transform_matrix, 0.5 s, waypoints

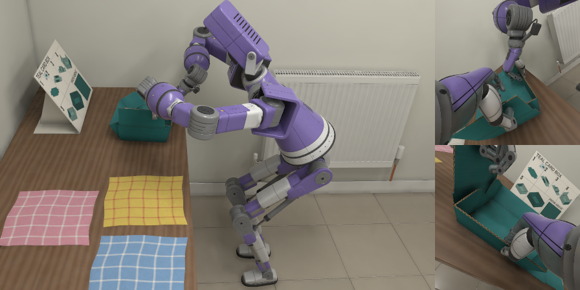R 447 -130 57, 2 0 -100, 100 -4 2, 0, tips 15 35 124, 20 48 124, 4 47 123, -12 47 121. L 508 9 143, -1 -16 -99, 9 98 -16, 27, tips 16 -18 106, 16 -76 107, 6 -43 74, -10 -40 66. Base. Camera 471 1662 1051, -11 -84 -54, -99 9 6
right matrix: 0.035 0.999 0.019 0.447 0.999 -0.035 0.004 -0.130 0.005 0.019 -1.000 0.057; gripper: 0.000; thumb: 0.015 0.035 0.124; index: 0.020 0.048 0.124; middle: 0.004 0.047 0.123; ring: -0.012 0.047 0.121
left matrix: -0.996 0.087 -0.009 0.508 0.087 0.983 -0.160 0.009 -0.005 -0.160 -0.987 0.143; gripper: 0.027; thumb: 0.016 -0.018 0.106; index: 0.016 -0.076 0.107; middle: 0.006 -0.043 0.074; ring: -0.010 -0.040 0.066
base: 0.000 0.000 0.000

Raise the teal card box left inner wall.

right matrix: 0.035 0.999 0.012 0.447 0.999 -0.035 0.003 -0.131 0.003 0.012 -1.000 0.053; thumb: 0.019 0.065 0.110; index: 0.019 0.028 0.114; middle: 0.005 0.044 0.122; ring: -0.013 0.047 0.121
left matrix: -0.998 0.064 -0.014 0.485 0.066 0.984 -0.165 0.067 0.003 -0.166 -0.986 0.119; gripper: 0.028
